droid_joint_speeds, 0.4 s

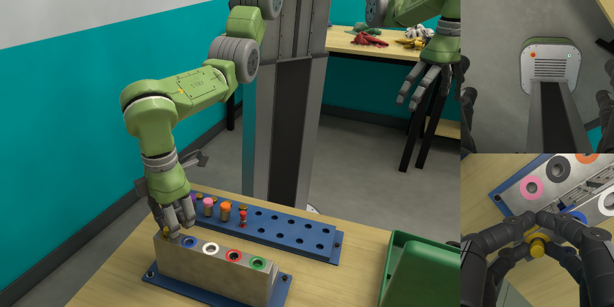R joints 49 18 17 62 138 126 73, 396 -541 129, -2 8 -100, 97 23 0, 0, tips 18 -8 146, 18 6 146, -18 14 147, -18 -15 147. L joints -18 -46 87 74 114 154 -138, 375 102 283, 0 0 -100, 0 -100 0, 126, tips 18 74 147, 18 -74 147, -18 -74 147, -18 74 147. Torso joints 791. Base. Camera 904 -635 595, -79 33 -51, 39 92 -1

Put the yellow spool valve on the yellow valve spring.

[-0.01, -0.08, 0.11, 0.08, -0.11, 0.18, -0.10, 0.81, 0.000, -0.034, 0.004, 0.000, 0.042, 0.005, 0.000, 0.028, 0.003, 0.000, -0.021, 0.004, 0.00, 0.00, 0.00, 0.00, 0.00, 0.00, 0.00, 0.00, 0.000, 0.000, 0.000, 0.000, 0.000, 0.000, 0.000, 0.000, 0.000, 0.000, 0.000, 0.000, 0.000, 0.000, 0.000, 0.000]
